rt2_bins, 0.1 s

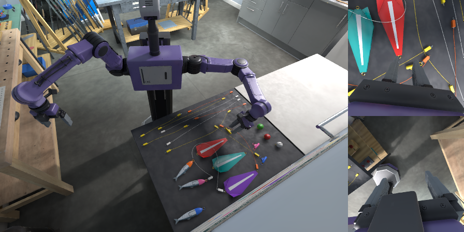R 488 -468 273, 0 0 -100, 0 -100 0, 94. L 453 461 85, 4 -47 -88, -100 -9 -1, 34. Base. Camera 955 64 934, -59 4 -81, 6 100 1

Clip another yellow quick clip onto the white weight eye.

0 128 128 128 128 128 128 0 120 120 125 125 127 96 163 128 128 128
